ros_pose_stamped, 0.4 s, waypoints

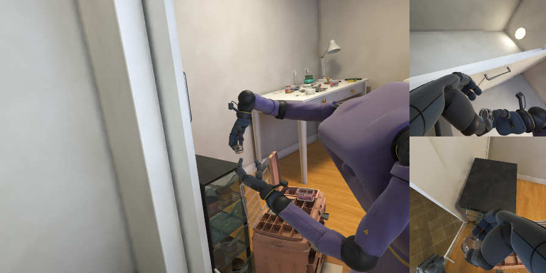R 660 -183 796, -4 70 -71, 49 -60 -63, 29, tips 17 17 106, 26 61 106, 7 61 106. L 626 -83 751, 6 -79 60, -97 -19 -16, 47, tips 16 -9 106, 26 -72 107, 7 -72 107. Camera 655 947 1142, 12 -96 -25, -99 -9 -13
right_pose: {position: {x: 0.6600, y: -0.1828, z: 0.7962}, orientation: {x: -0.892, y: -0.242, z: -0.078, w: 0.374}}
right_gripper: {position: 0.0286}
right_thumb: {thumb_x: 0.0171, thumb_y: 0.0170, thumb_z: 0.1055}
right_index: {index_x: 0.0263, index_y: 0.0612, index_z: 0.1060}
right_middle: {middle_x: 0.0072, middle_y: 0.0612, middle_z: 0.1060}
left_pose: {position: {x: 0.6261, y: -0.0832, z: 0.7509}, orientation: {x: 0.293, y: -0.335, z: 0.715, w: 0.539}}
left_gripper: {position: 0.0468}
left_thumb: {thumb_x: 0.0162, thumb_y: -0.0092, thumb_z: 0.1057}
left_index: {index_x: 0.0263, index_y: -0.0716, index_z: 0.1066}
left_middle: {middle_x: 0.0072, middle_y: -0.0716, middle_z: 0.1066}

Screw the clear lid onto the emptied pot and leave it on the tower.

right_pose: {position: {x: 0.6448, y: -0.1536, z: 0.8121}, orientation: {x: -0.866, y: -0.259, z: -0.087, w: 0.419}}
right_gripper: {position: 0.0139}
right_thumb: {thumb_x: 0.0195, thumb_y: 0.0441, thumb_z: 0.0974}
right_index: {index_x: 0.0263, index_y: 0.0435, index_z: 0.0995}
right_middle: {middle_x: 0.0072, middle_y: 0.0515, middle_z: 0.1032}
left_pose: {position: {x: 0.6325, y: -0.1052, z: 0.7645}, orientation: {x: 0.284, y: -0.320, z: 0.728, w: 0.535}}
left_gripper: {position: 0.0467}
left_thumb: {thumb_x: 0.0163, thumb_y: -0.0096, thumb_z: 0.1057}
left_index: {index_x: 0.0263, index_y: -0.0710, index_z: 0.1067}
left_middle: {middle_x: 0.0072, middle_y: -0.0710, middle_z: 0.1067}
